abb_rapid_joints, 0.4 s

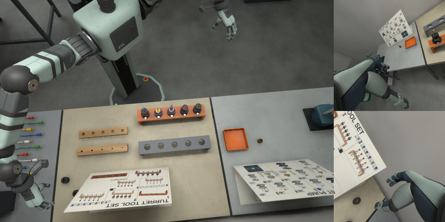R joints 148 41 -54 71 -29 -25 -15, 423 -679 278, -1 1 -100, 89 -45 -2, 55, tips 12 5 105, 20 74 105, 5 73 106, -9 34 55. L joints 156 -14 -59 124 -56 -11 -15, 429 343 355, 0 0 -100, -100 0 0, 81, tips 13 10 103, 18 -89 104, 3 -89 105, -11 -90 102. Torso joints 759. Base. Camera 711 -310 1087, -24 24 -94, 71 71 0
T_ROB_R: MoveAbsJ [148.3,40.7,-54.1,70.7,-28.7,-25.2,-14.7], vmax, fine, tool0;
T_ROB_R: g_MoveTo 55.3;
T_ROB_R: Set_thumb [12.0,5.3,104.7];
T_ROB_R: Set_index [20.2,73.5,105.4];
T_ROB_R: Set_middle [5.3,73.0,105.7];
T_ROB_R: Set_ring [-8.5,34.0,55.3];
T_ROB_L: MoveAbsJ [155.6,-14.3,-59.0,123.5,-56.0,-11.1,-14.9], vmax, fine, tool0;
T_ROB_L: g_MoveTo 80.6;
T_ROB_L: Set_thumb [12.6,10.3,103.3];
T_ROB_L: Set_index [17.7,-89.0,104.3];
T_ROB_L: Set_middle [3.4,-89.5,105.3];
T_ROB_L: Set_ring [-10.5,-90.1,102.1];
Set_torso [758.6];
Set_base [0.0,0.0,0.0];

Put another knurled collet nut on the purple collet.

T_ROB_R: MoveAbsJ [130.9,51.6,-42.0,65.5,-26.6,-13.9,-17.8], vmax, fine, tool0;
T_ROB_R: g_MoveTo 55.4;
T_ROB_R: Set_thumb [12.1,5.6,104.7];
T_ROB_R: Set_index [20.1,72.9,106.1];
T_ROB_R: Set_middle [5.3,72.7,105.7];
T_ROB_R: Set_ring [-8.5,34.0,55.4];
Set_base [0.1,0.2,0.0];
